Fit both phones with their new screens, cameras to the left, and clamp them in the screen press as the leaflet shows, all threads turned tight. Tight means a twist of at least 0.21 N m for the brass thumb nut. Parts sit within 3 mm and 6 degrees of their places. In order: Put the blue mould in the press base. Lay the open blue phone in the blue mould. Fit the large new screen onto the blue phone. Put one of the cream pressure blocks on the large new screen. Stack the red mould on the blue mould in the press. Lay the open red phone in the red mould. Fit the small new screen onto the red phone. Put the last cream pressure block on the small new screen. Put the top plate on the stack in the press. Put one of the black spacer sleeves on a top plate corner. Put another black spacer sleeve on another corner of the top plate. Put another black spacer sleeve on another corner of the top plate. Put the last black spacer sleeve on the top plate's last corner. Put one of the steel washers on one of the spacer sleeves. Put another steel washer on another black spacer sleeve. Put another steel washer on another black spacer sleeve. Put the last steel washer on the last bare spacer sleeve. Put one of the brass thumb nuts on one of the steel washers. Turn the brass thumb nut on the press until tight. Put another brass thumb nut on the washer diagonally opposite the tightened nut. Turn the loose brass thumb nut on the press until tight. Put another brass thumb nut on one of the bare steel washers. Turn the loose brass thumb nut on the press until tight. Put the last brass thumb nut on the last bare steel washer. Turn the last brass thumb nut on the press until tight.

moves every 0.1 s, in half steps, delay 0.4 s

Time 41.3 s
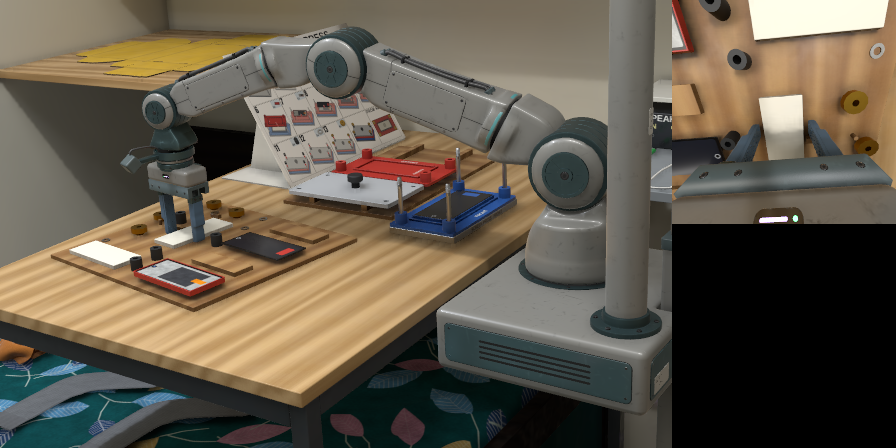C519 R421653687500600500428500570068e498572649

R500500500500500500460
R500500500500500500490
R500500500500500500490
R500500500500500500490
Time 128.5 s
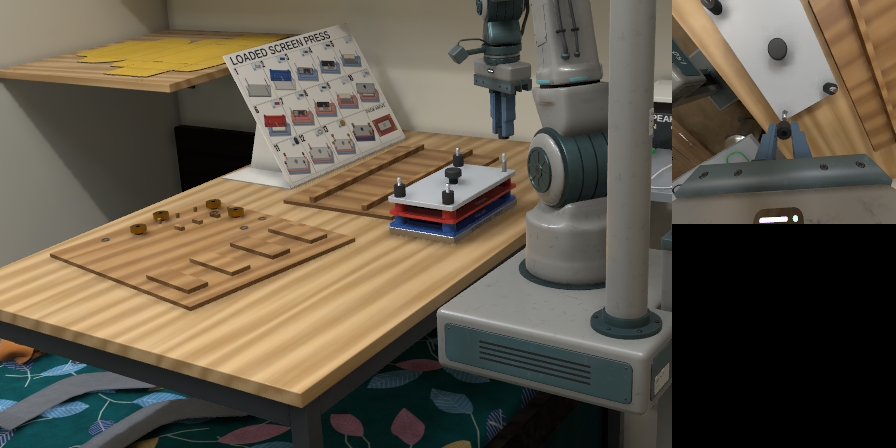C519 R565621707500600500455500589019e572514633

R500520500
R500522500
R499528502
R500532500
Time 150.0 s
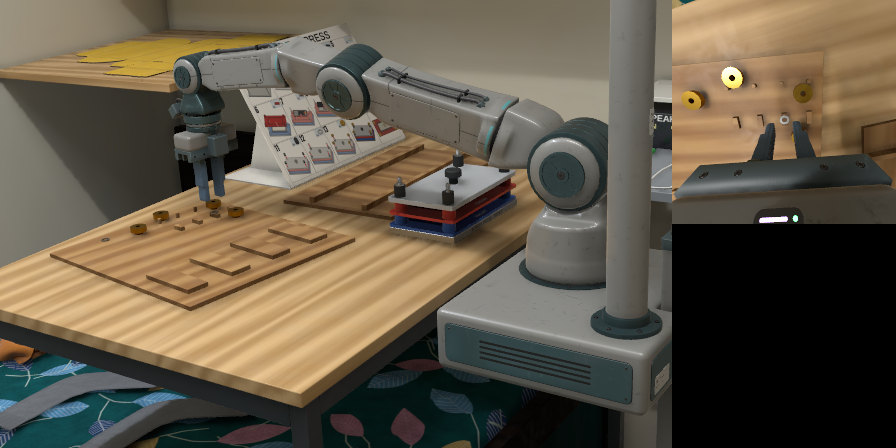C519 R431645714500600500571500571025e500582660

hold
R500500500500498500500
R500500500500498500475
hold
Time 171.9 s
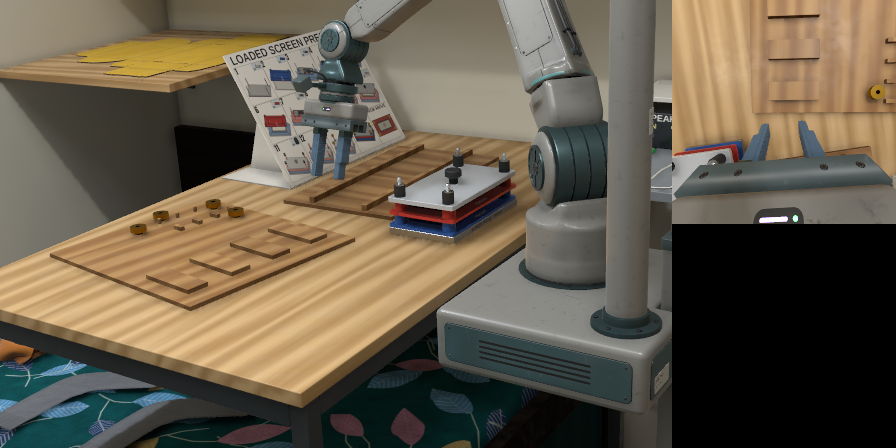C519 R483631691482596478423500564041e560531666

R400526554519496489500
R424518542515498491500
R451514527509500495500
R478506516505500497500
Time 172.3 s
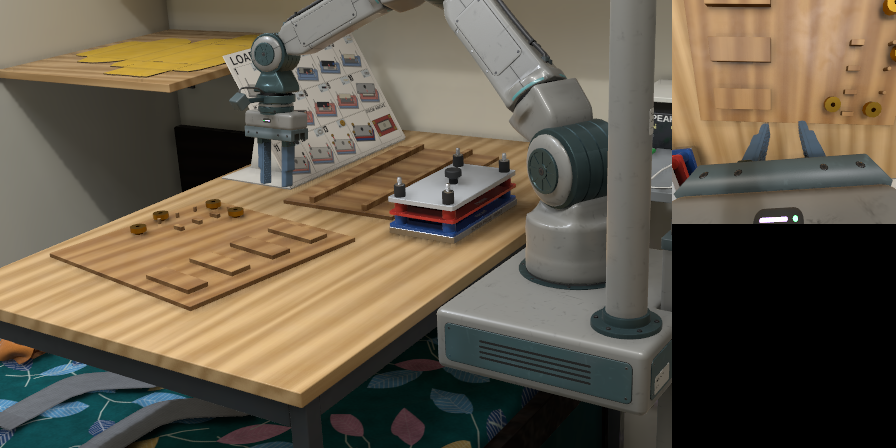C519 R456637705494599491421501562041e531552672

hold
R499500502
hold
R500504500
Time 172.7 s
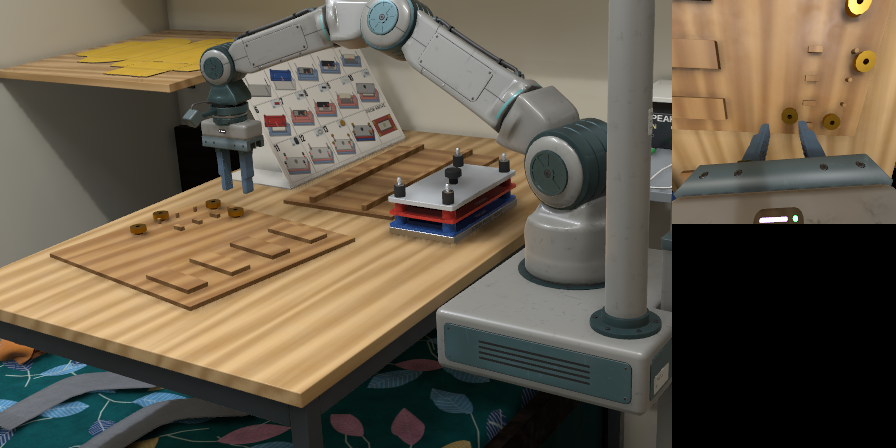C519 R442640711500600499420500561041e519564671

R499520502
R497538500
R497546500
R498542499
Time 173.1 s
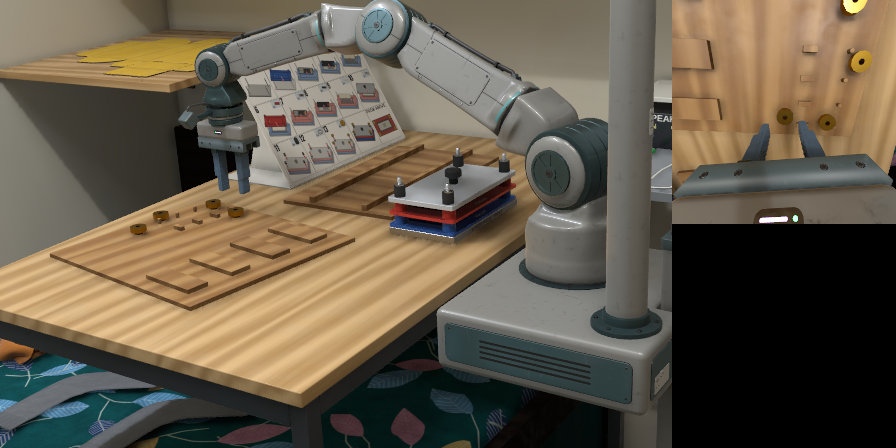C519 R441640712500600500420500561041e517565671

R500530500
R500522500
hold
R500504500
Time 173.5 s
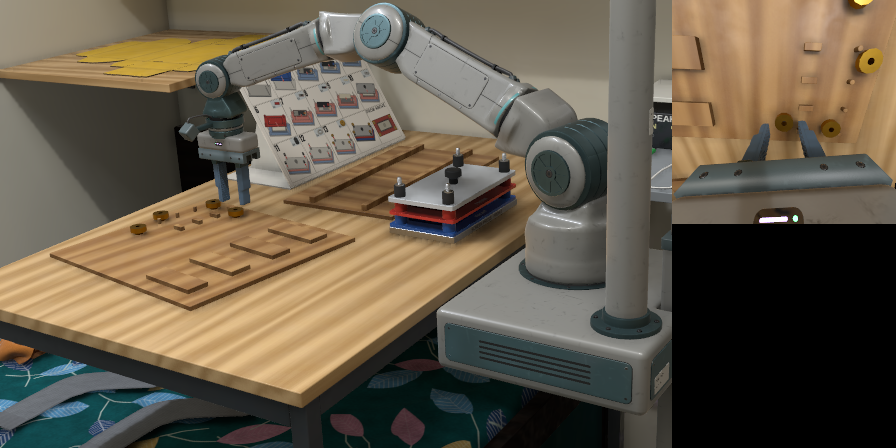C519 R441647712501600500420501561041e516568672

hold
R500500500500500500460
hold
hold
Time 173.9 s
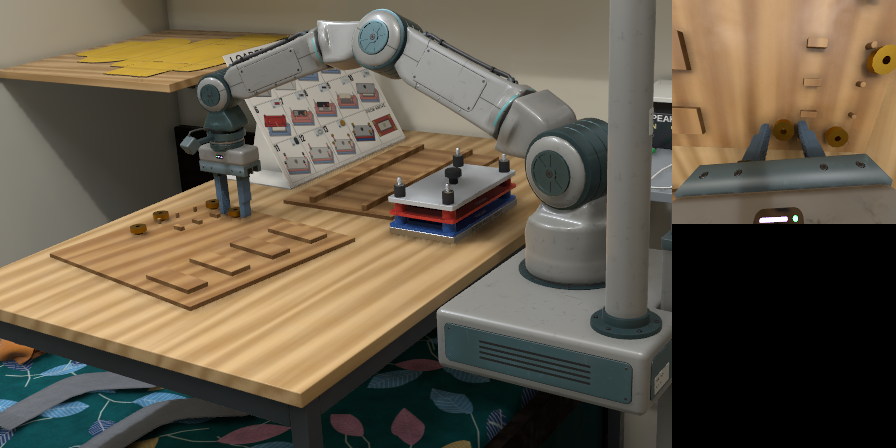C519 R441652712500600500420500561041e516570673

hold
hold
hold
R511478496500496500500
R525458491500492500500
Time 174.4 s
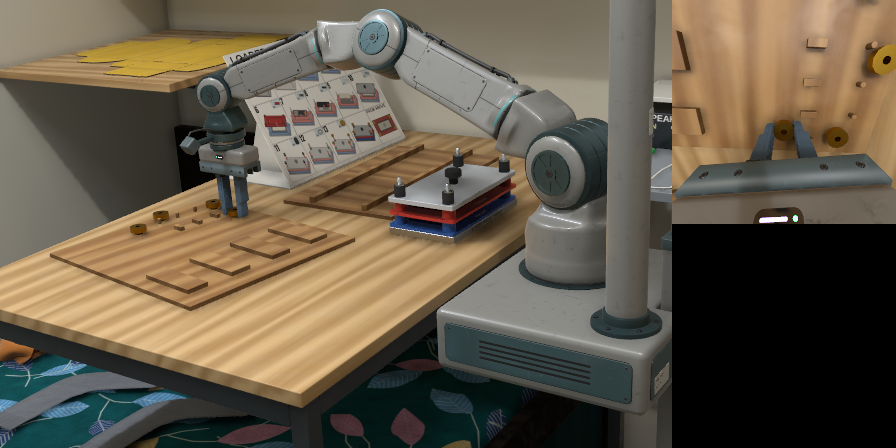C519 R441652712500600500420500561027e516570673

R554444479500484500500
R581446467500476500500
R604446457500468500500
R617450452498464499500e606398481
R621454450498462499500
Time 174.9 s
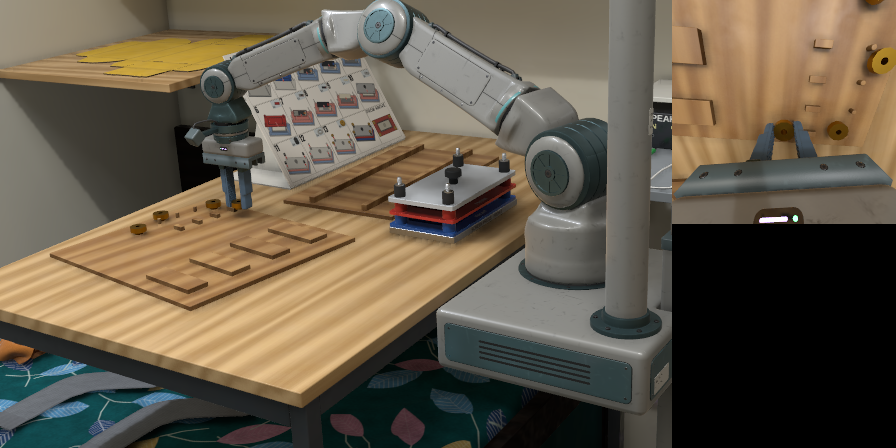C519 R446645710500600500417500556027e521561672

R619454451498462499500
R621454450498462499500
R621454450497462498500
R621454450497462498500
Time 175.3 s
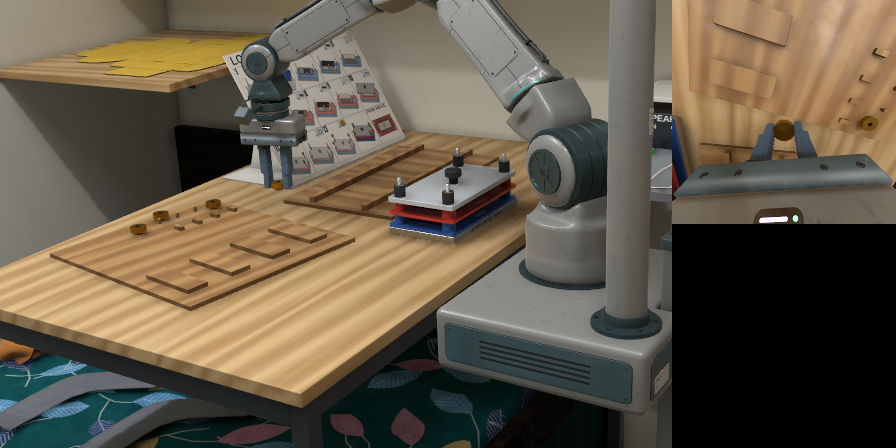C519 R466636702500600501407500537027e537544669

R618454450498464499500
R614460452498466499500
R603466456498468499500
R573480468498476499500
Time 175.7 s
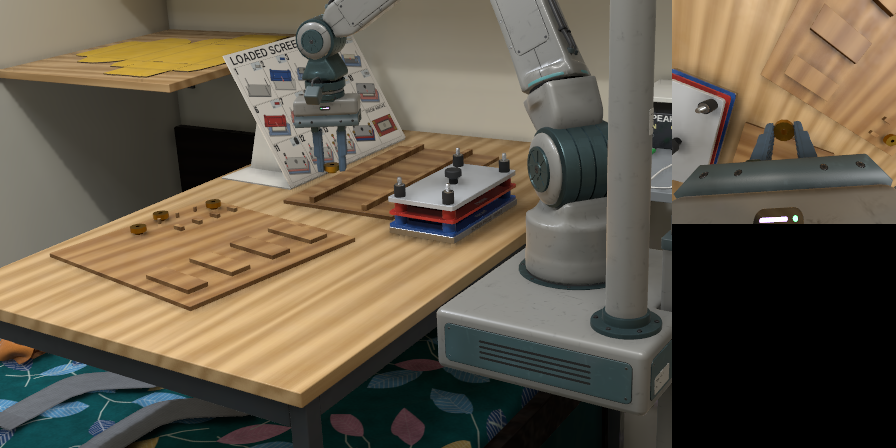C519 R491627692500600500401500510027e557527658

R542492482497486500500
R518500494
R506500499498498499500
hold
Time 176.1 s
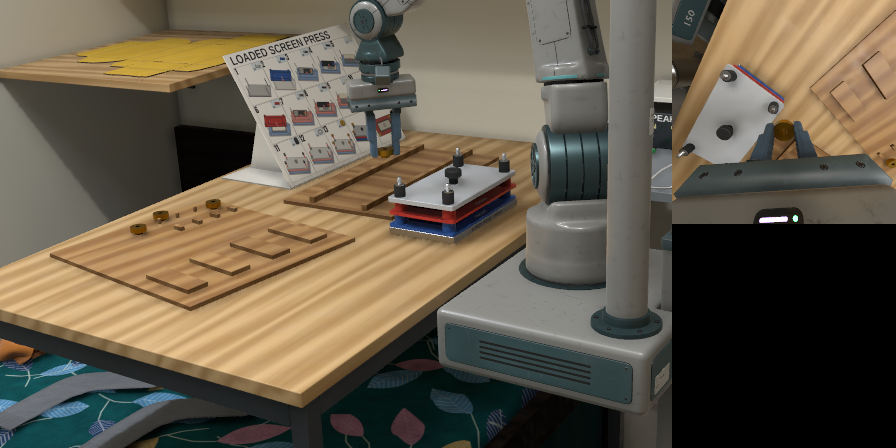C519 R514619682500600501401501487027e571515637

hold
R499512502
R497524500
R497534500
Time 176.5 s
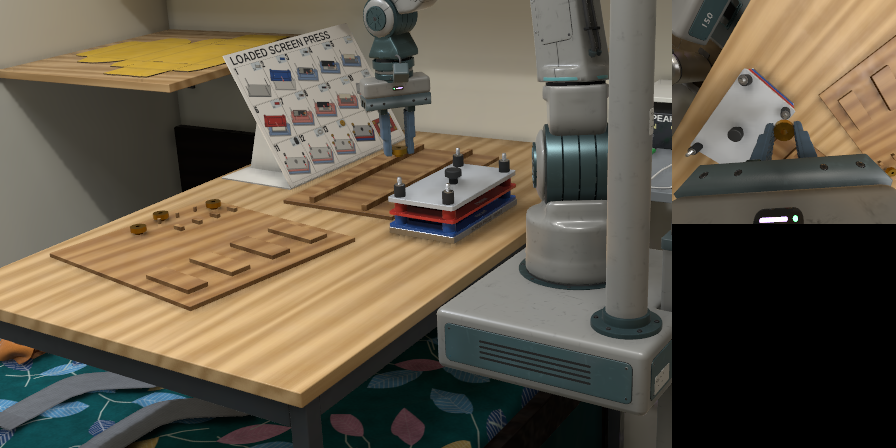C519 R517619680501600500402501483027e573513631

R498536499
R500530500
R500522500
R500518500
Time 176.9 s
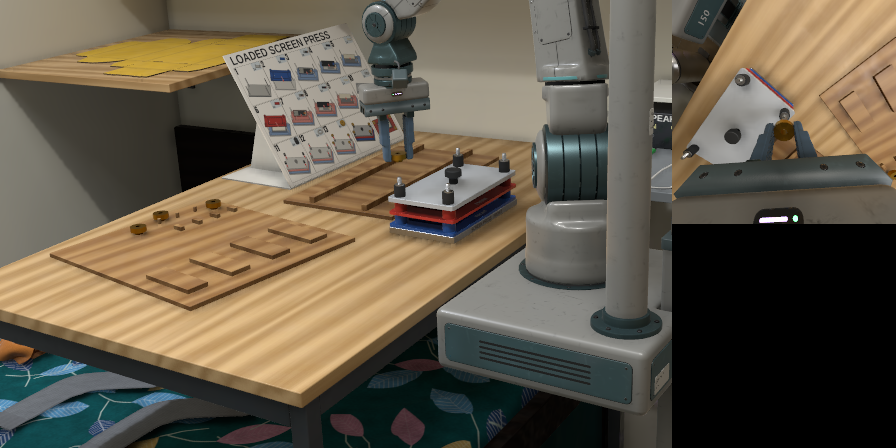C519 R517622681501600500402501483027e573514634

R500516500
R500512500
R500508500
hold
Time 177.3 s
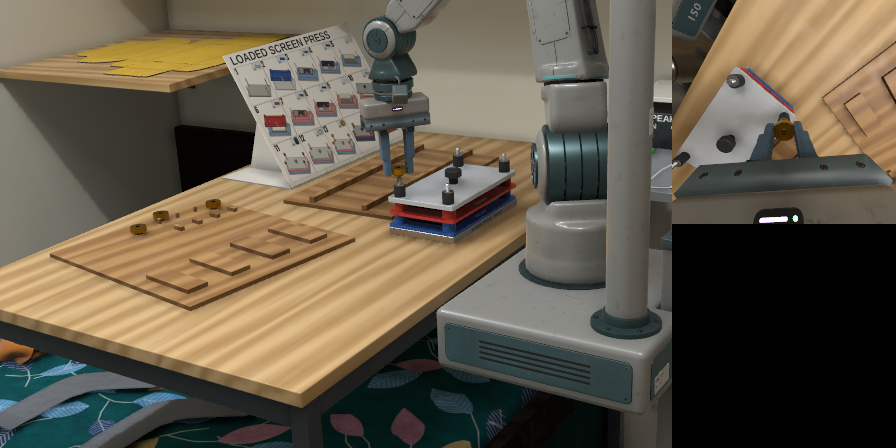C519 R517629680501600500402501483027e572516639

R499502502
hold
hold
R499502502500544500500
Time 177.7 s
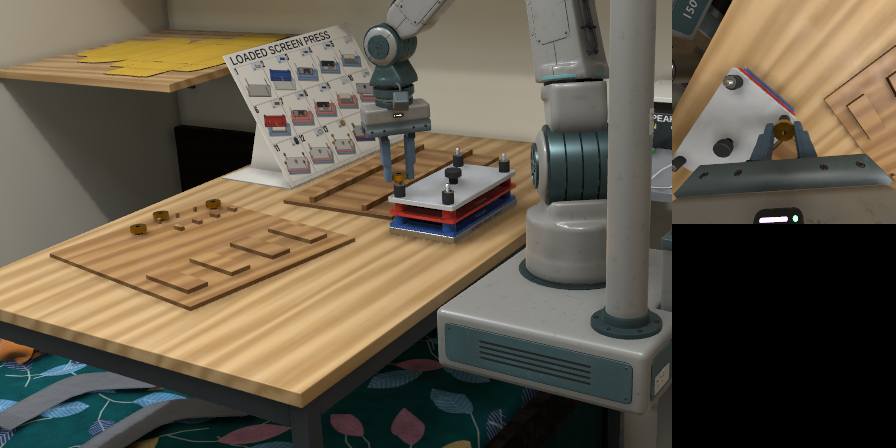C519 R517630680501600500402501483027e572516640

R499502502502590501500
R499500502502610501500
R499500502500612500500
R499500502502612501500
R499500502502612501500
R497500500502612501500
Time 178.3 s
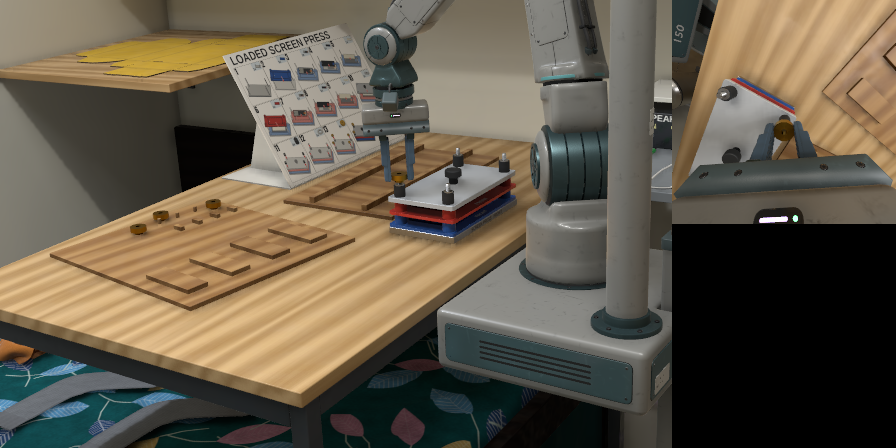C519 R517630680501600500401501513027e571516639

R497500500502612501500
R497500500500612500500
R498500499501612498500
R498500499503612500500
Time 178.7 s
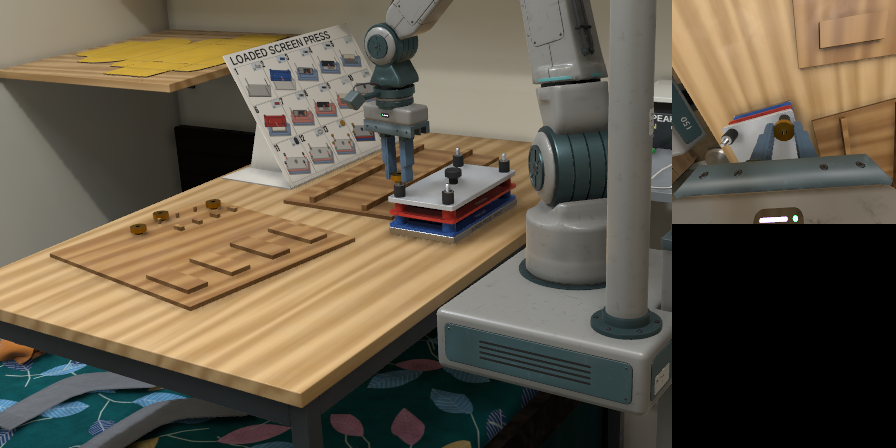C519 R517630680500600499440501580027e568515637

R498500499502610501500
R497500500502610501500
R497500500500612500500
R497500500500612500500
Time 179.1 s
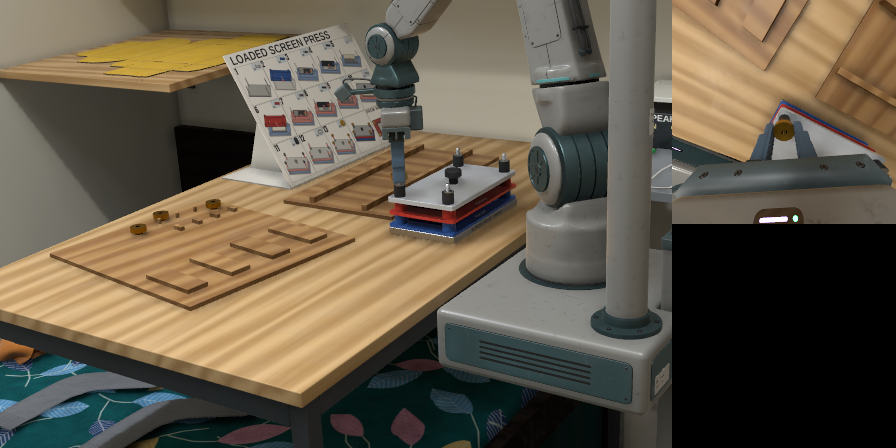C519 R517630680500600499517501599027e566515635

R497500500501612498500
R497500500501612498500e498500499
R497500500500612500500
R497500500502610501500
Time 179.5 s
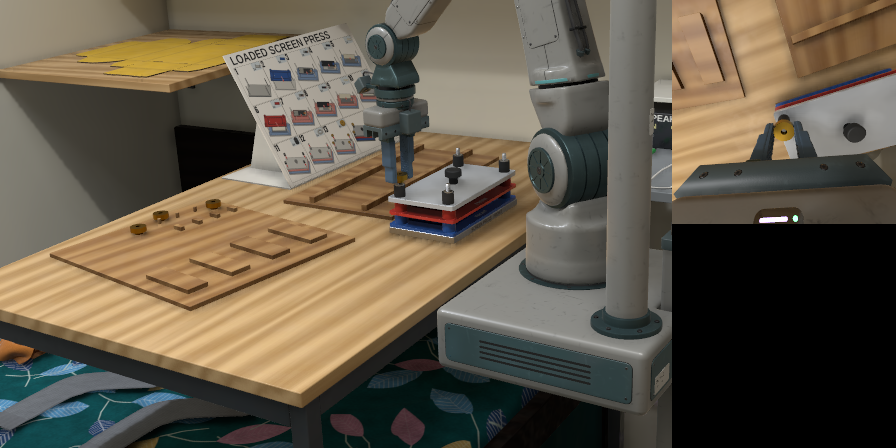C519 R517631681499600500582501557027e564515633

R497500500502610501500
R497500500500612500500
R497500500500612500500
R497500500502612501500
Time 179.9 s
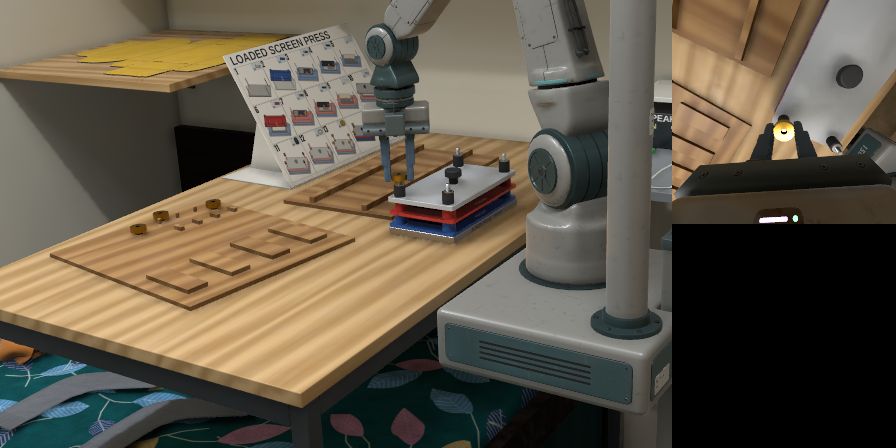C519 R517631681500600500598500480027e563515632

R497500500502612501500
R497500500500612500500
R497500500500612500500
R497500500502612501500
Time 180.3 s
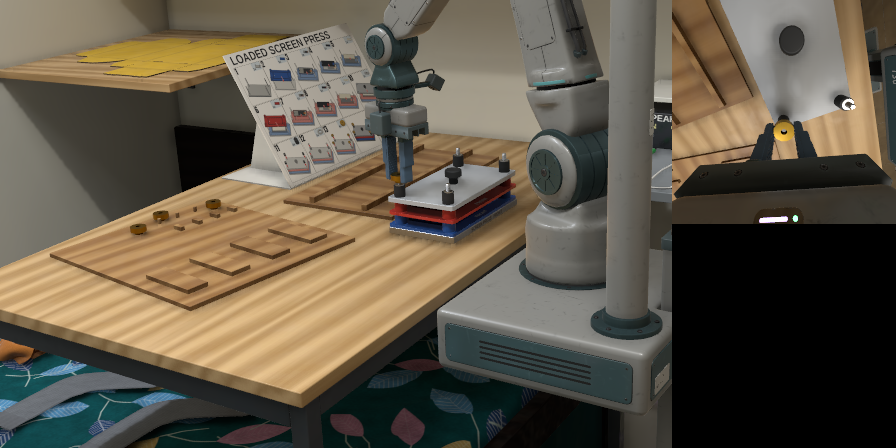C519 R517631681500600500554500416027e562515631

R497500500502604501500
R497500500500566500500
R497500500500526500500
hold
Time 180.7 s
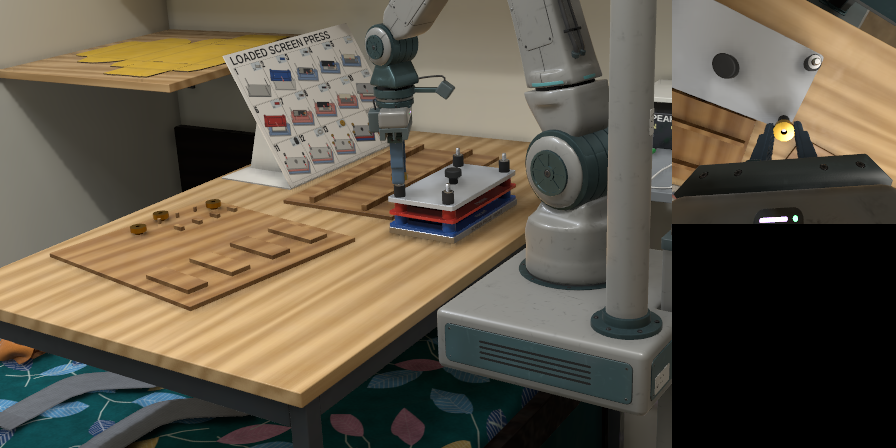C519 R517631681500600500476500403027e560515630

hold
R497500500500498500514
hold
hold
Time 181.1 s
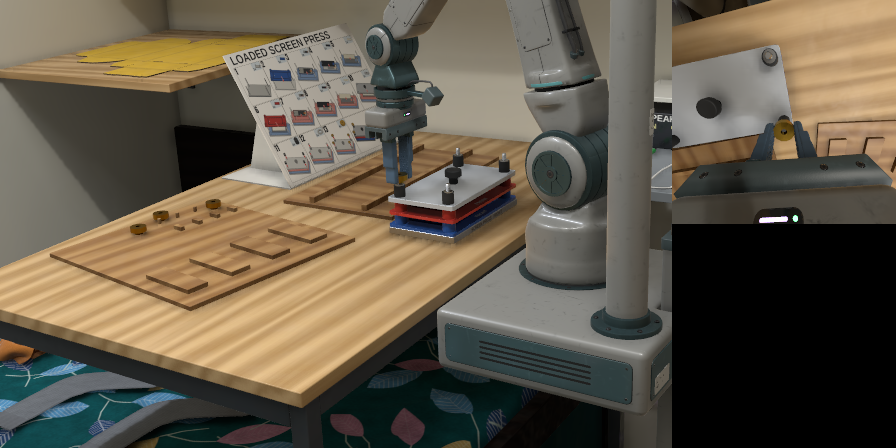C519 R517631681500600500433500426027e560515629

hold
R501500498500492500500
R500500500500456500500
R502498501500416500500
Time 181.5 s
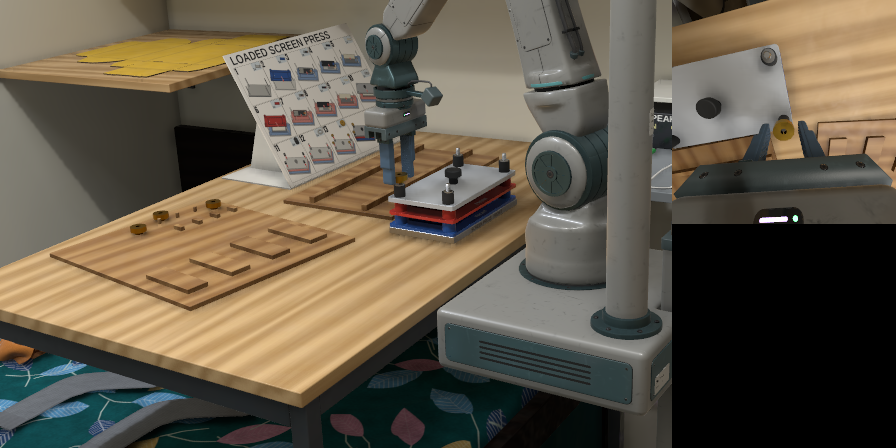C519 R517631681500600500432500426041e560515629

R502498501500396500500
R500498500500392500500
R500500500500392500500
R500500500500392500500
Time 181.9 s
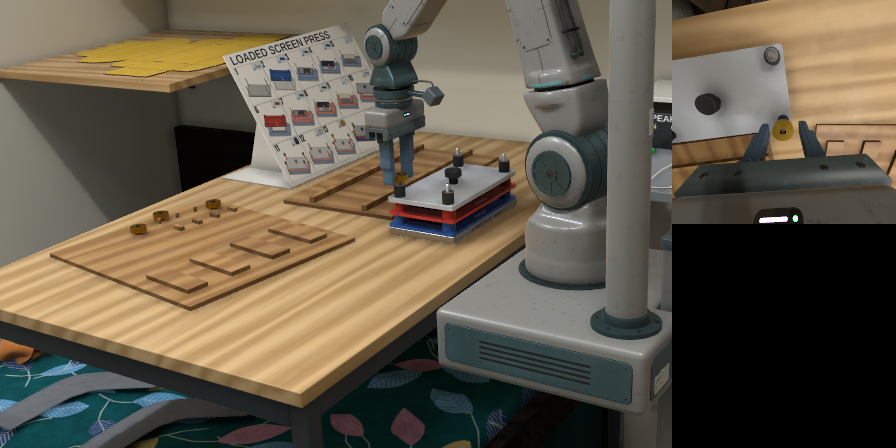C519 R517631680500600500442500418041e560515629

R502500501500392500500
R500500500500390500500e511500509
R500500500500390500500
R500500500498392499500
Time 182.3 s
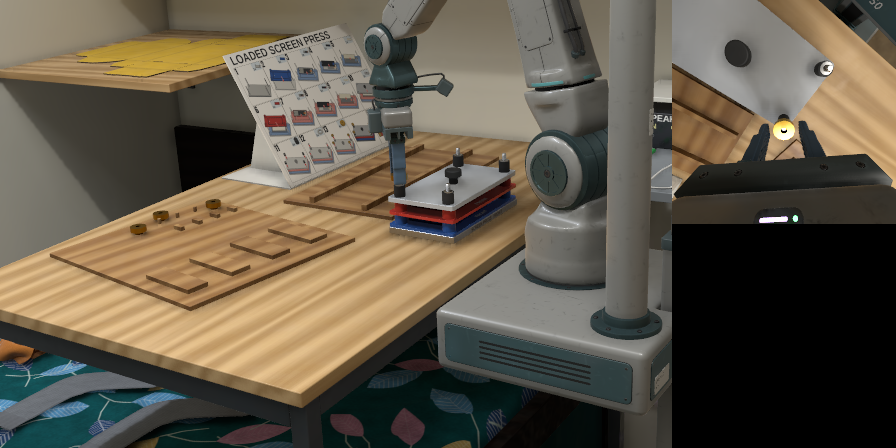C519 R517631681500600500515500401041e561515630

R500500500498392499500
R500500500500392500500
R500500500499390502500
R500500500498390499500
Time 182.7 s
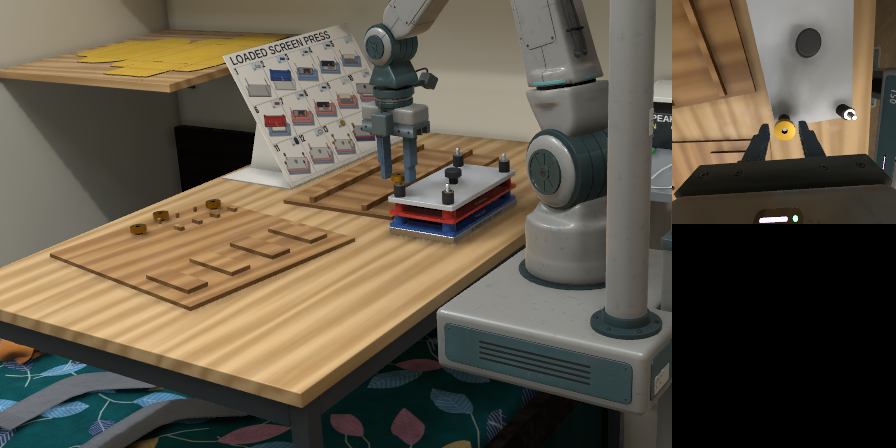C519 R517631681500600501581500441041e563515631

R500500500498392499500
R500500500500392500500
R501500498500392500500
R500500500500390500500
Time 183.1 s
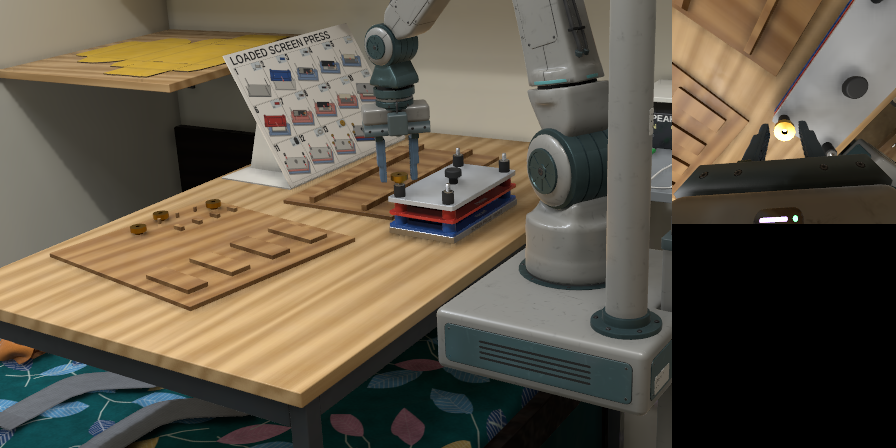C519 R517630681500600500599500515041e564515632

R500500500500390500500e513502513
R500500500500392500500
R502500501498392499500
R500500500498392499500
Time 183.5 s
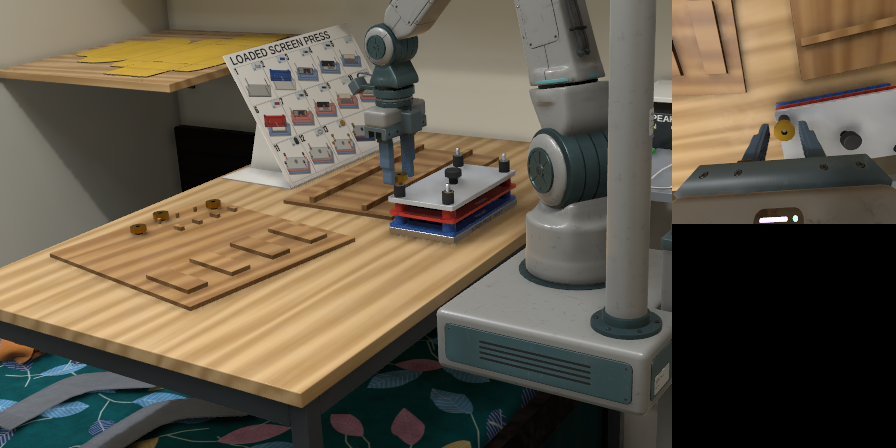C519 R517631680500600500560500580041e565515633

R500500500500392500500
R500500500500392500500
R500500500500390500500
R500500500500390500500
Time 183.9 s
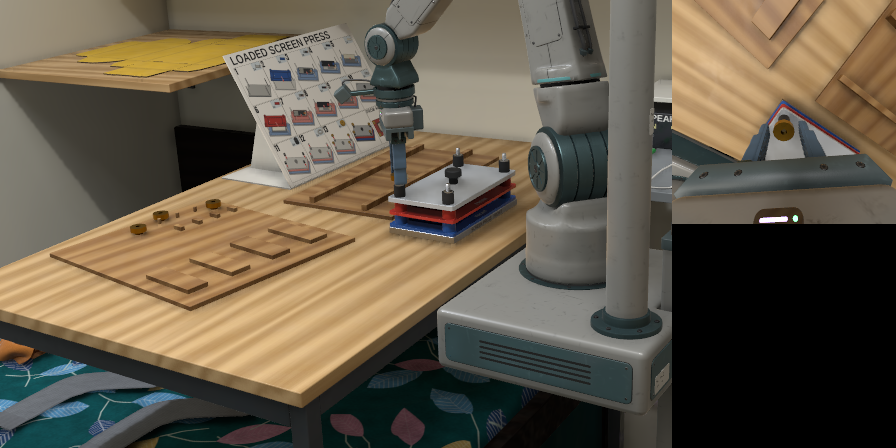C519 R517631680500600500475500597041e567515636

R501500498500392500500
R500500500498400499500
R500502500498434499500e513504515
hold
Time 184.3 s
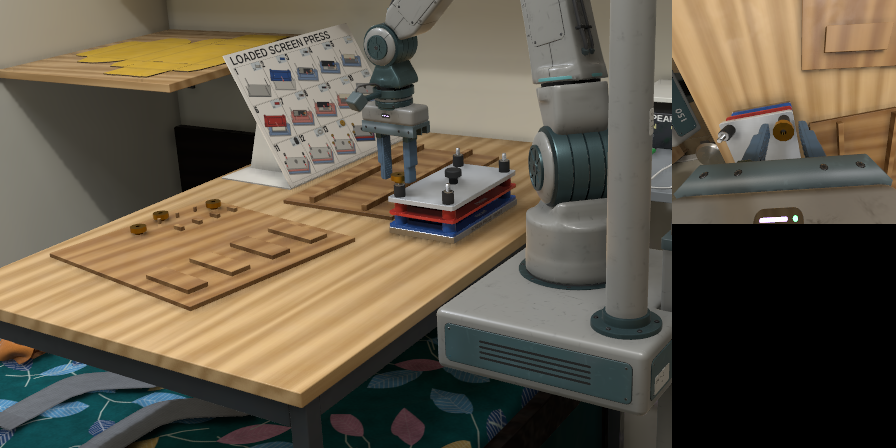C519 R516631681500600500420500559041e569515637

hold
R500498500500500500460
hold
hold
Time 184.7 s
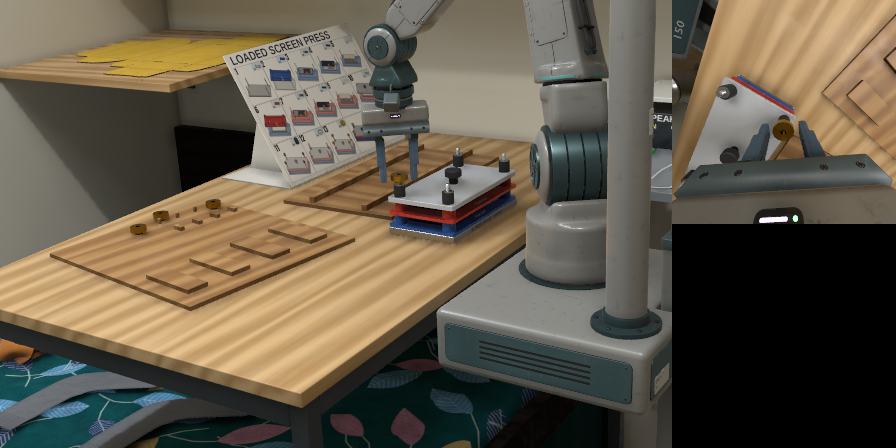C519 R517631680500600500400500497041e571516640

R499500502
R499500502502508501500
R499500502502544501500
R499500502500584500500
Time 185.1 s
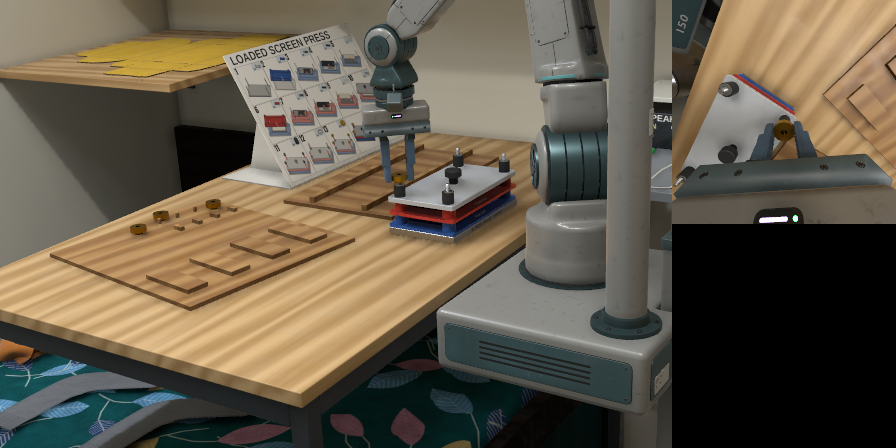C519 R517631680500600500400500495027e572516640

R499500502502604501500
R499500502502608501500
R499500502502610501500
R499500502502610501500
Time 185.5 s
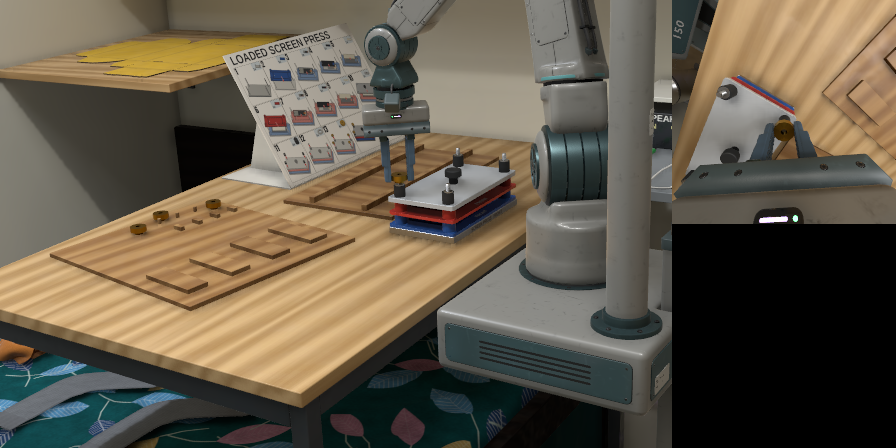C519 R517631680500600500400500507027e571516639

R499500502502610501500
R499500502502608501500
R499500502502608501500
R499500502503608500500
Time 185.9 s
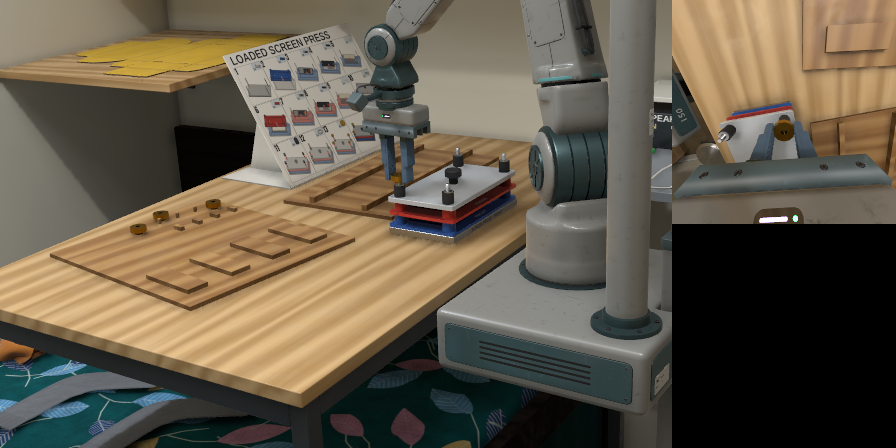C519 R517631680500600500433500574027e568515637

R499500502503610500500
R499500502503610500500
R500500500502608501500
R500500500502608501500
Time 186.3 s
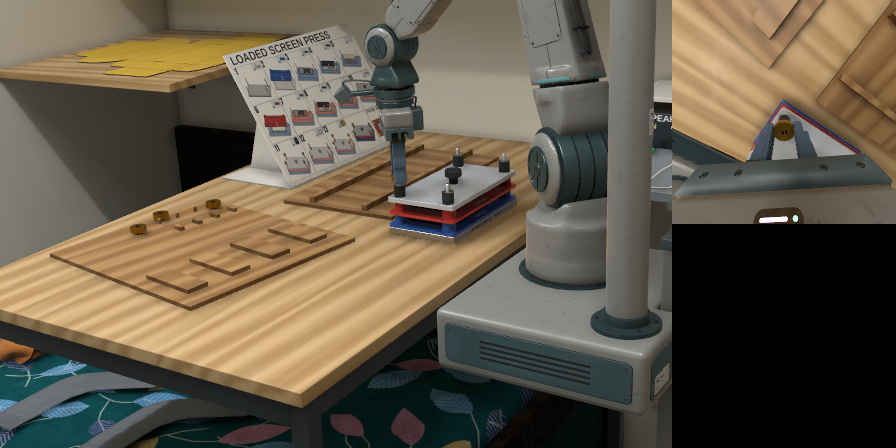C519 R517631680500600499505501600027e566515635

R500500500501610498500
R500500500501610498500
R500500500501608498500
R499500502500608500500
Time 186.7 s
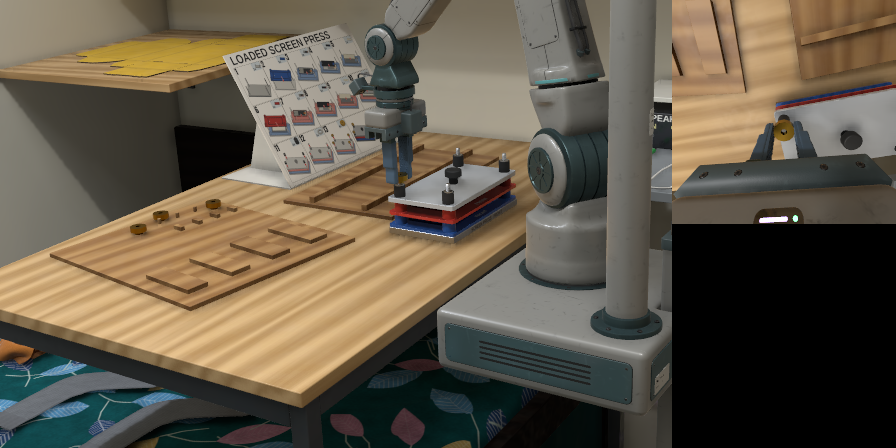C519 R517631681500600500574500567027e564515633

R497500500500608500500
R497500500501610498500
R497500500501610498500
R499500502500608500500e501500498
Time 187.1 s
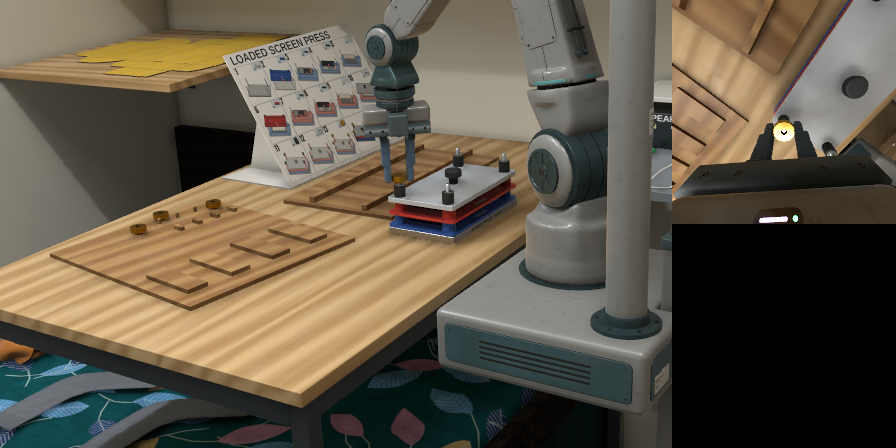C519 R517631681500600500600500495027e563515632

R497500500502608501500
R497500500502610501500
R497500500500610500500
R497500500500608500500
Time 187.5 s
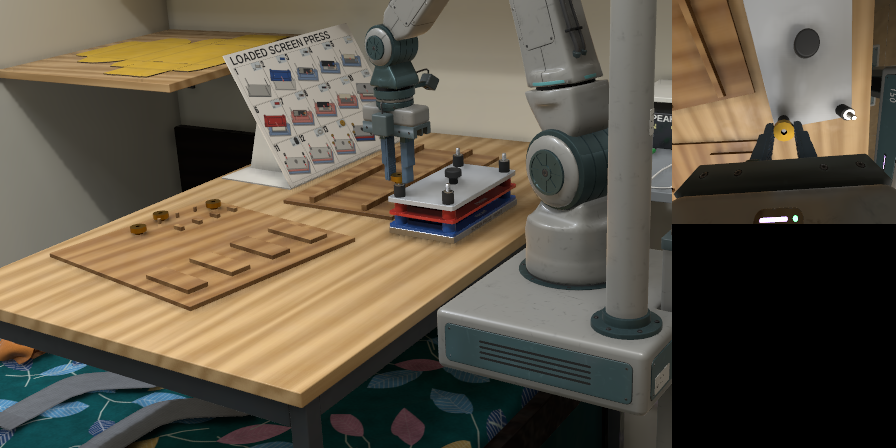C519 R517631681500600500567500425027e561515631

R499500502502608501500
R499500502503602500500
R499498502501566498500
R499498502500526500500
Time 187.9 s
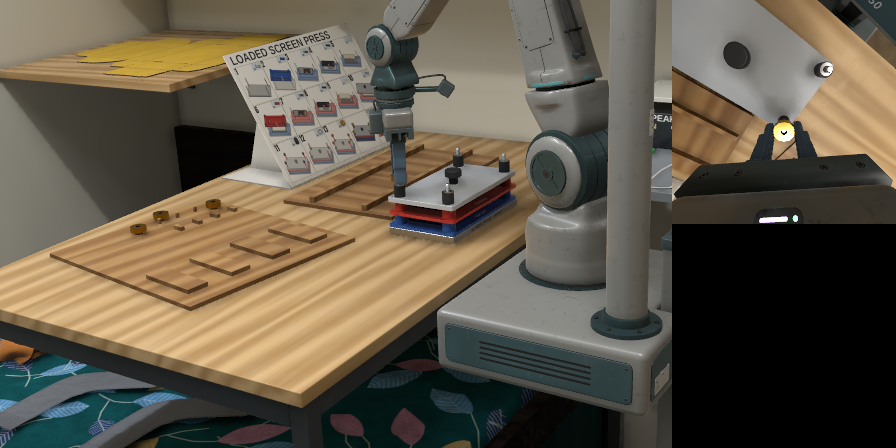C519 R517631681500600499494499400027e561515630

hold
hold
R499498502502498501514
hold
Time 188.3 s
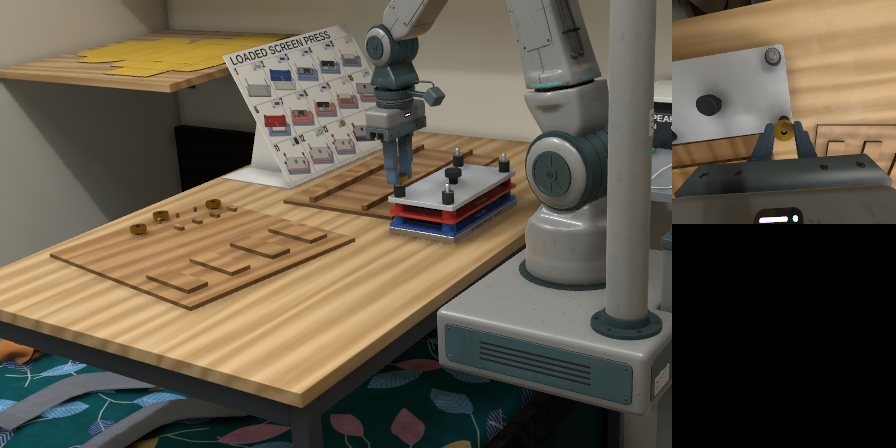C519 R517631681500600499434500425027e560515629

hold
hold
R500502500500492500500
R500502500500456500500
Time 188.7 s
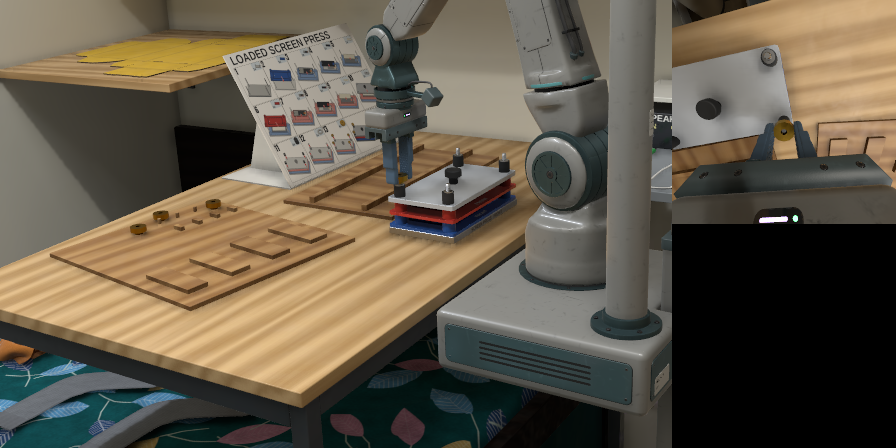C519 R517631681500600500432500426031e560515629

R500500500498416499500
R500500500500396500500
R500500500500392500500
R501500498500392500500
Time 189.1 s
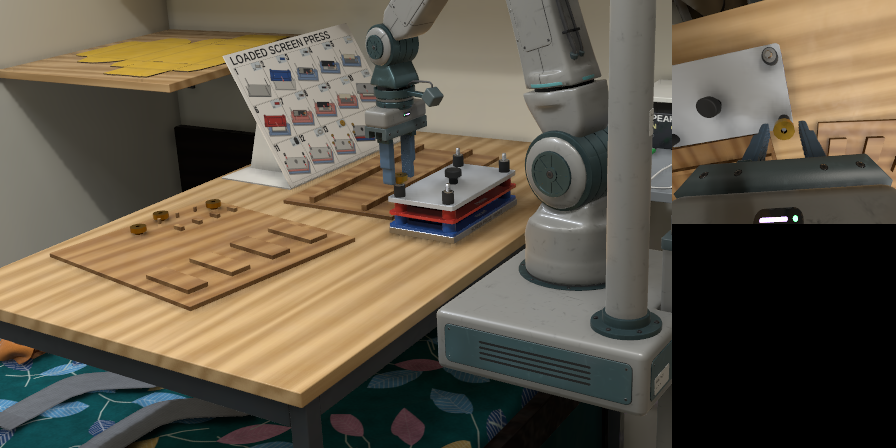C519 R517631681499600500434500425041e560515629

R500500500500392500500
R500500500500390500500
R500500500500390500500
R500500500500392500500e510500510
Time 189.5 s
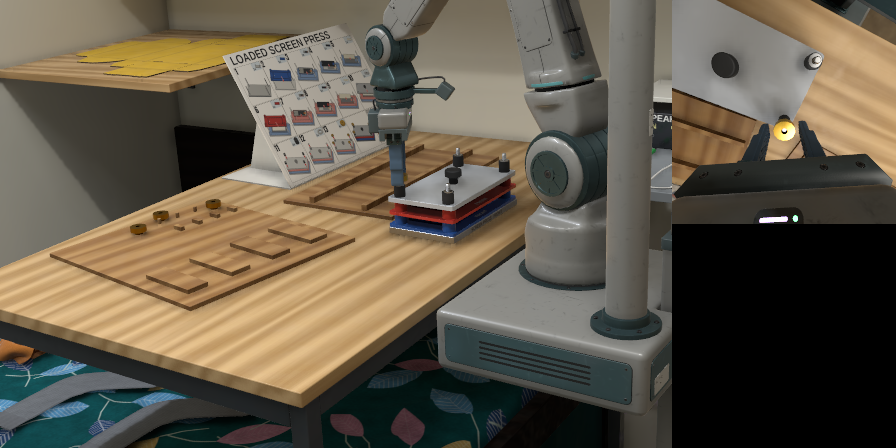C519 R517631681500600500495500400041e561515630

R500500500500392500500
R502500501498392499500
R500500500498390499500
R500500500500390500500
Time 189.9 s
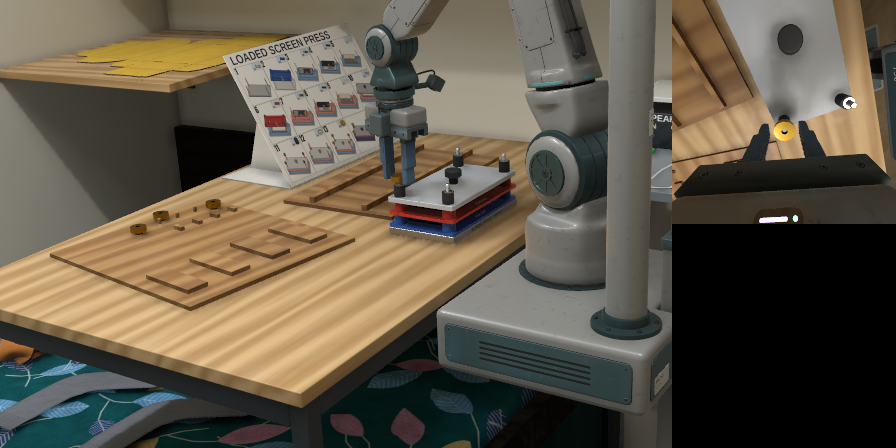C519 R517631681500600500568500426041e562515631

R500500500500392500500
R500498500500392500500
R500500500500392500500
R500500500500392500500
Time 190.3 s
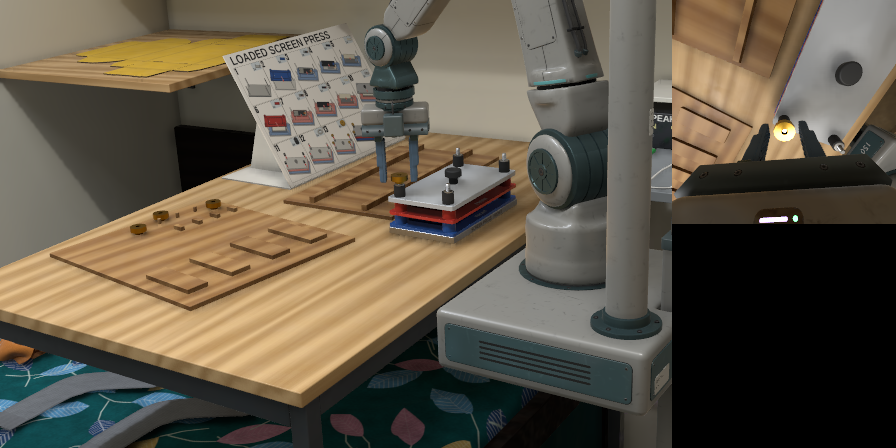C519 R517631681500600500600500495041e563515633

R500500500498390499500
R500500500498390499500
R500500500500392500500e513502513
R501500498500392500500
